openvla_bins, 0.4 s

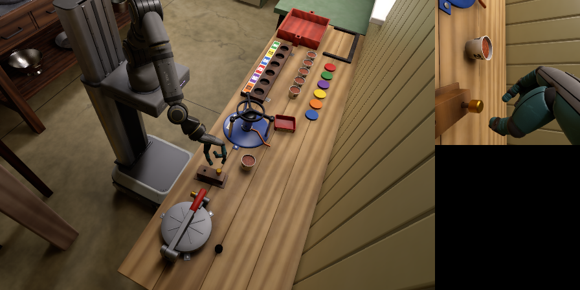R -2 58 936, 10 94 33, 99 -11 0, 17, tips 12 19 104, 13 60 105, 6 37 62. Base. Camera 908, 6 -58 -82

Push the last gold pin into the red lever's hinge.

130 126 129 122 114 123 54 128 128 128 128 128 128 128 128 128 128 128 128
